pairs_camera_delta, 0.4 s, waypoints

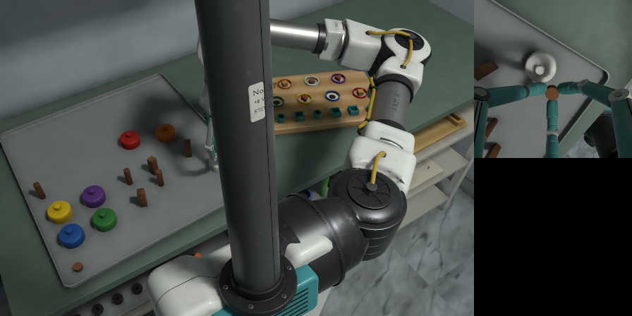R -35 -12 1032, 0 68 74, 57 61 -56, 15, tips 0 -15 199, 11 6 200, -12 6 200. Base. Camera 836, 0 -67 -74

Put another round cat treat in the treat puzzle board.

position x=+95 y=-62 z=+55 rotation rx=+0.2 ry=+0.3 rz=-0.2 grip=-15 thumb thumb_x=+0 thumb_y=+3 thumb_z=-1 index index_x=-4 index_y=-2 index_z=-1 middle middle_x=+5 middle_y=-1 middle_z=-1 | base forward=+0 left=+0 turn_left=+0.0
